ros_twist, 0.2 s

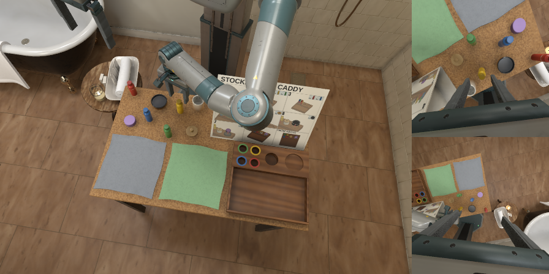R 499 -156 1301, 0 0 -100, 0 -100 0, 128. L 378 27 937, -1 0 -100, 0 -100 0, 62. Base. Camera 824 390 1858, -34 -17 -92, -49 87 2

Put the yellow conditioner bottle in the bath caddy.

right_twist: {linear: {x: 0.000, y: 0.000, z: 0.000}, angular: {x: 0.00, y: 0.00, z: 0.00}}
right_gripper: {position: 0.128}
left_twist: {linear: {x: -0.003, y: -0.007, z: -0.042}, angular: {x: 0.03, y: -0.03, z: 0.00}}
left_gripper: {position: 0.059}
cmd_vel: {linear: {x: 0.000, y: 0.000}, angular: {z: 0.00}}
